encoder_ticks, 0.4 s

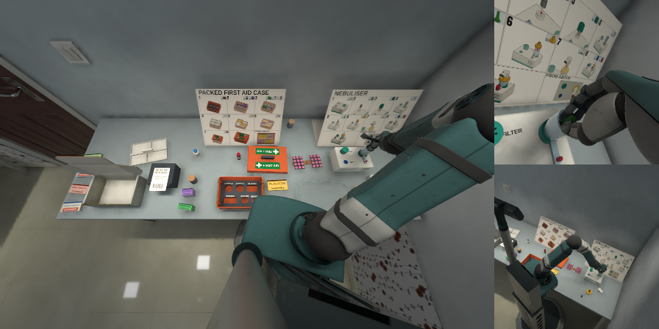R joints 30 32 120 -14 0, 536 -255 150, 7 -4 -100, 87 -49 8, 12, tips 16 34 123, 24 60 125, 7 60 125. Torso joints 694. Base. Camera -3 190 822, 38 12 -92, 29 -96 0
2387,2414,3415,1888,2047,12,16,34,123,24,60,125,7,60,125,694,0,0,2048

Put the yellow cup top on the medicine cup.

2386,2401,3418,1898,2047,19,16,30,125,24,64,125,7,64,125,694,0,0,2048
